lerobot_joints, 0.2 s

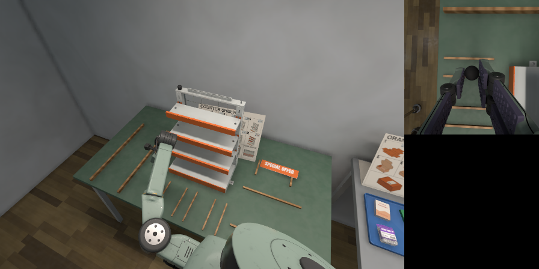R joints -101 104 84 80 100 93 -70, 506 592 960, -6 39 -92, 100 4 -5, 20. Torso joints 617. Base. Camera 55 104 1796, 64 31 -70, 42 -91 -2
{"j1.pos": -100.8, "j2.pos": 104.3, "j3.pos": 84.3, "j4.pos": 80.4, "j5.pos": 99.8, "j6.pos": 93.2, "j7.pos": -70.5, "grip.pos": 17, "t1.pos": 617.0, "forward.pos": 0.0, "left.pos": 0.0, "turn_left.pos": 0.0}

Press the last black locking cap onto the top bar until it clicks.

{"j1.pos": -98.5, "j2.pos": 107.6, "j3.pos": 79.8, "j4.pos": 79.2, "j5.pos": 94.1, "j6.pos": 96.1, "j7.pos": -62.1, "grip.pos": 8, "t1.pos": 617.0, "forward.pos": 0.0, "left.pos": 0.2, "turn_left.pos": 0.0}
